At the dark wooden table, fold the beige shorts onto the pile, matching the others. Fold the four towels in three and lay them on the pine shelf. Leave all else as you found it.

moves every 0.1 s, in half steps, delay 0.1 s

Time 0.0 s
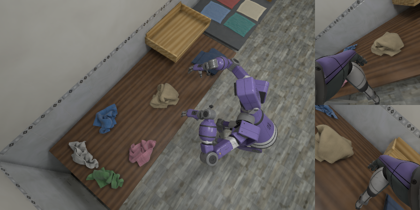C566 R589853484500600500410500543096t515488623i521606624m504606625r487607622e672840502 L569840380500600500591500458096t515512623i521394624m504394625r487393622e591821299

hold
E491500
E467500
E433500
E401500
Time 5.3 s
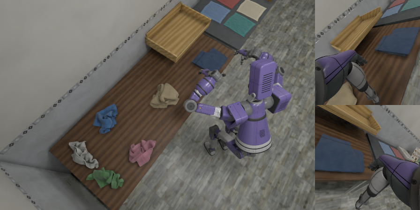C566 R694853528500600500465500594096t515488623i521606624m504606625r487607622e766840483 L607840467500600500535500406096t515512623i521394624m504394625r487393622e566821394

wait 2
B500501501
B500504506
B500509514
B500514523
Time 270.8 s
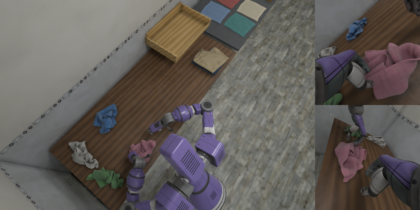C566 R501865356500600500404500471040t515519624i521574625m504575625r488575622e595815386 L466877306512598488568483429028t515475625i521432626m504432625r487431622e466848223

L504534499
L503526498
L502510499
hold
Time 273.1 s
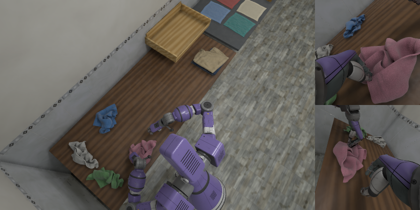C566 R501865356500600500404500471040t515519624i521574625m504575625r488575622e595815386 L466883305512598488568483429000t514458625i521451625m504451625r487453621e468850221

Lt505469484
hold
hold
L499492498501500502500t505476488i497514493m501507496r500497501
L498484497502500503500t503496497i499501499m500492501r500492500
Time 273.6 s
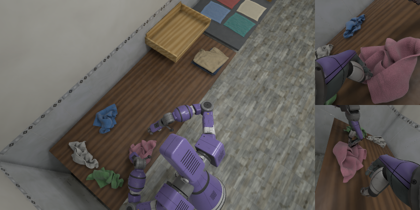C566 R501865356500600500404500471040t515519624i521574625m504575625r488575622e595815386 L466883305512599488568483429000t513454624i522452625m504451626r487453621e468850221

L498480497504500505500t502516501i500480502m500483500r498474502e492490493
L498480497505500504500t502523501i500478501m499480500r499473501e492490493
Re501494502 L498482497505500504500i500482500m500487499r501482500e495492494
L499480498504500505500t500515500i499489499m500489500r502494498
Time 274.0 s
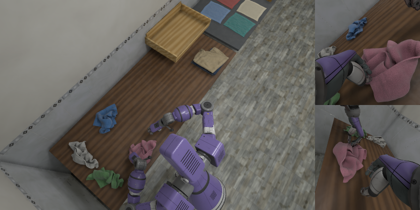C566 R501865356500600500404500471040t515519624i521574625m504575625r488575622e595815386 L466880305509599490569487428014t515466624i522437627m504436626r486432623e467848219

L496480498504500505500m500494500
L496482498
L499490498501500502500
hold
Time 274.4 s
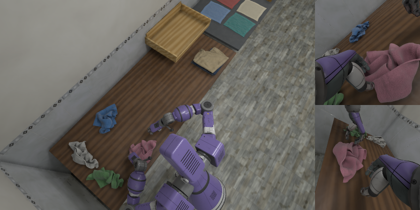C566 R501865356500600500404500471040t515519624i521574625m504575625r488575622e595814386 L465875304507600493569491428039t515480624i521426626m504426626r488426621e466847219

hold
L500500500
L500500500503502500500t500502500i500498500m500498500r500498500
L499500496508512501500t500505500i500495500m500495500r500494500
L498500491514524502500r500495500
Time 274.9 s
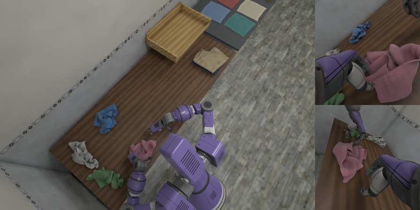C566 R501865356500600500404500471040t515519624i521574625m504575625r488575622e595815386 L465875304506600494568492428040t515481624i521426626m504426626r488425621e466847218

L500500490518530501500
L500502490518530501500
L500502490518530501500
L500500490518530501500
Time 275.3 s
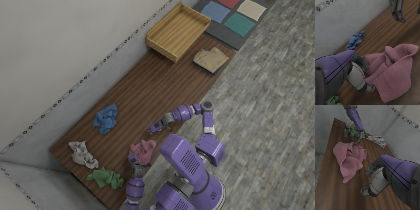C566 R501865356500600500404500471040t515519624i521574625m504575625r488575622e595815386 L465875303505600506550503413049t515485624i521421626m504421626r488420621e467841203

L499502488518530501500
L498502491517530502500
L498502491517532502500
L498502491518530501500
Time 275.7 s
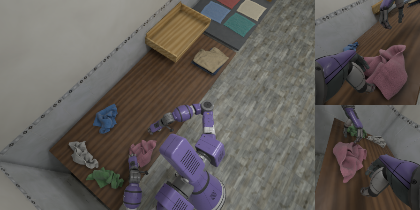C566 R501865356500600500404500471040t515519624i521574625m504575625r488575622e595815386 L465875301506598518528516405049t515485624i521421626m504421626r488420621e468833193

L497502490518530501500
L500502490517530499500
L498500491518530501500
L495502491517530502500
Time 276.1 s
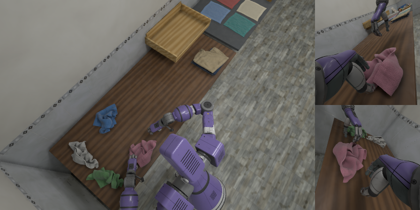C566 R501865356500600500404500471040t515519624i521574625m504575625r488575622e595815386 L465876299511595528508527404049t515485624i521421626m504421626r488420621e468827189

L495502491517530502500
L498502491518532501500
L499502493518530501500
L499500493518530501500
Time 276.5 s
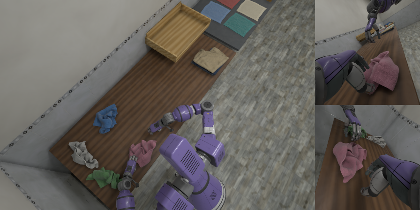C566 R501865356500600500404500471040t515519624i521574625m504575625r488575622e595815386 L464876298517591538486540409049t515485624i521421626m504421626r488420621e468827188

L498500491518532501500
L498502491520532502500e502528519
L497502492518532504500
L498504494517530502500
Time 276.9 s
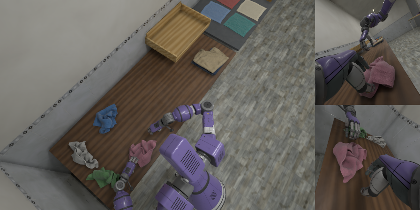C566 R501865356500600500404500471040t515519624i521574625m504575625r488575622e595815386 L464876296526585545466552422049t515485624i521421626m504421626r488420621e470834191

L502518496513520497500
L503534498511510494500
L504542499509506493500
L506540501508506494500
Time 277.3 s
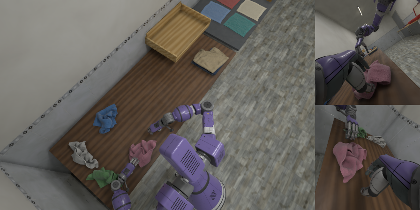C566 R501865356500600500404500471040t515519624i521574625m504575625r488575622e595815386 L464879295534580550455561434049t515485624i521421626m504421626r488420621e471841196

L511524507
L514508515500502500500
L515502519
L515500519
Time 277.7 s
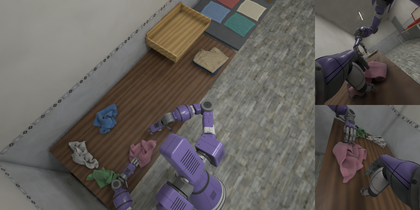C566 R501865356500600500404500471040t515519624i521574625m504575625r488575622e595815386 L467885297538577552455564438049t515485624i521421626m504421626r488420621e473846200

L515500519
L514500517
L509500511
hold
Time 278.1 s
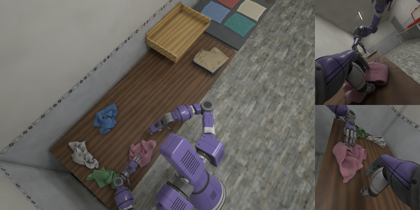C566 R501865356500600500404500471040t515519624i521574625m504575625r488575622e595815386 L470885301538577552455564438049t515485624i521421626m504421626r488420621e473847202

hold
hold
Lt500494500i500506500m500505500r500505500
hold
Lt500494500i500506500m500506500r500505500
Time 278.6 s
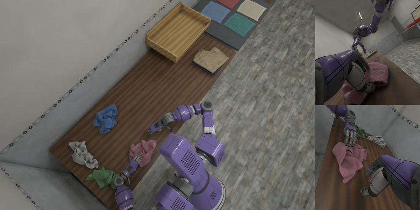C566 R501865356500600500404500471040t515519624i521574625m504575625r488575622e595815386 L470885302538577552455564438044t515483624i521424626m504423626r488423621e473847202

Lt500496500i500506500m500506500r500505500
Lt500497500i500506500m500506500r500505500
Lt500497500i500506500m500506500r500504500
Lt500496500i500506500m500506500r500504500
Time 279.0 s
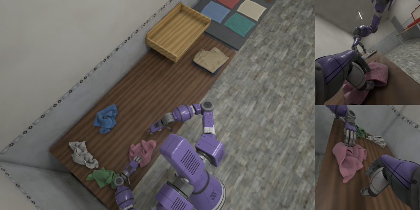C566 R501865356500600500404500471040t515519624i521574625m504575625r488575622e595815386 L470885302538577552455564438030t515477624i521433626m504431626r488430621e473847202

Lt500496500i500506500m500506500r500504500
Lt500496500i500506500m500506500r500504500
Lt500496500i500507499m500506499r500504500
Lt500496500i500507499m500506499r500504500
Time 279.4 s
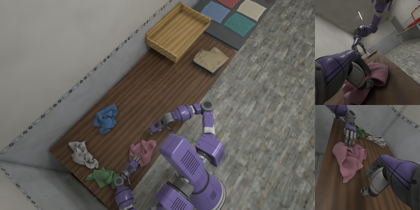C566 R501865356500600500404500471040t515519624i521574625m504575625r488575622e595815386 L470885302538577552455564438020t515473624i521439626m504438626r488434621e473847202

Lt500496500i500506500m500506500r500504500
Lt500495500i500504500r500504500
Lt500495500i500505500m500505500r500504500
L500502500t500495500i500505500m500506500r500504500
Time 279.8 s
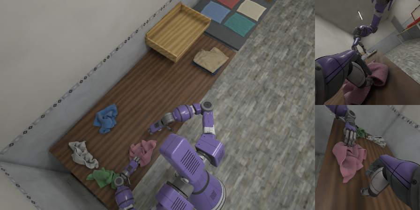C566 R501865356500600500404500471040t515519624i521574625m504575625r488575622e595815386 L470885302538577552455564438007t515468624i521447625m504445626r488439621e473847202

Lt500495500i500505500m500506500r500504500
L500500500t500495500i500506499m500506500r500505500
Lt500494500m500505500r500505500
Lt500493499r500505500
